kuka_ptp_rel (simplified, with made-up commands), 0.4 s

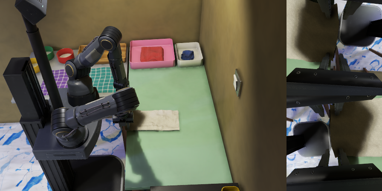R joints -6 64 29 123 -88 37 19, 302 17 15, 0 14 -99, 100 1 0, 28. L joints -39 55 -31 134 -99 -7 27, 298 130 14, 0 -2 -100, -100 0 0, 28. Torso joints 537. Base. Camera 498 -1175 1368, -5 73 -68, 100 1 -6

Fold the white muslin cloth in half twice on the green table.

R: PTP_REL {A1 -2.46, A2 -0.04, A3 -1.55, A4 3.15, A5 -11.43, A6 0.38, A7 11.98}
R: GRIP(27.9)
L: PTP_REL {A1 2.31, A2 -1.05, A3 2.70, A4 0.26, A5 2.63, A6 2.69, A7 -3.18}
L: GRIP(27.6)
